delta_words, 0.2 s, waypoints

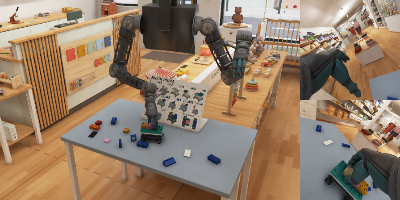R 10 861 1492, 6 100 -1, 3 -1 -100, 24, tips 14 26 124, 24 64 126, 6 65 125, -10 43 56. L 399 492 1307, -11 94 -32, 28 34 90, 96, tips 15 12 123, 21 -106 124, 4 -106 125, -13 -107 122. Base. Camera 959, -1 42 91, 100 2 0

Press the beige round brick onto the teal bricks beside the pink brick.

R left 1 down 10 away 4 tipaway 0 close 15t503528490i498485495m500488495r500500500 L away 1
